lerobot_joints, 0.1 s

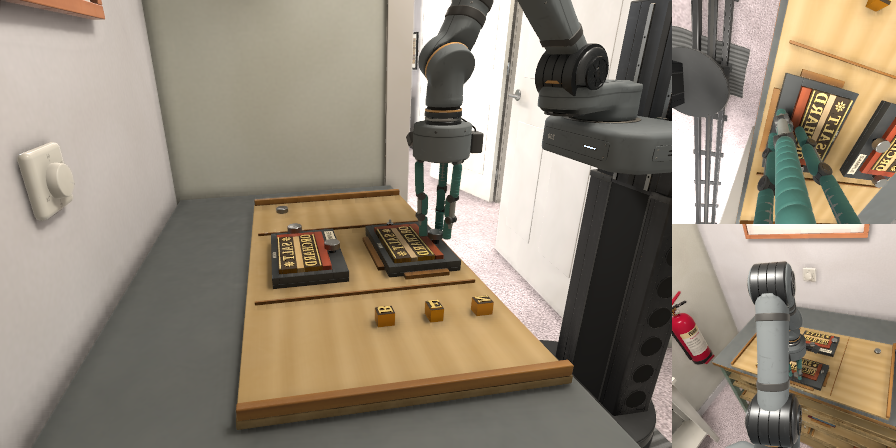R joints -25 7 33 121 -6 30 -138, 506 172 866, 0 1 -100, 53 85 1, 36. Torso joints 756. Base. Camera 799 900 1182, -13 -92 -37, -99 15 -3
{"j1.pos": -25.5, "j2.pos": 7.1, "j3.pos": 32.9, "j4.pos": 120.8, "j5.pos": -6.5, "j6.pos": 30.2, "j7.pos": -138.2, "grip.pos": 28, "t1.pos": 755.6, "forward.pos": 0.0, "left.pos": 0.0, "turn_left.pos": 0.0}

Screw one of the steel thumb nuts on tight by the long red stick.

{"j1.pos": -23.7, "j2.pos": 3.9, "j3.pos": 32.8, "j4.pos": 120.9, "j5.pos": -7.6, "j6.pos": 30.2, "j7.pos": -148.8, "grip.pos": 19, "t1.pos": 755.5, "forward.pos": 0.0, "left.pos": 0.0, "turn_left.pos": 0.0}
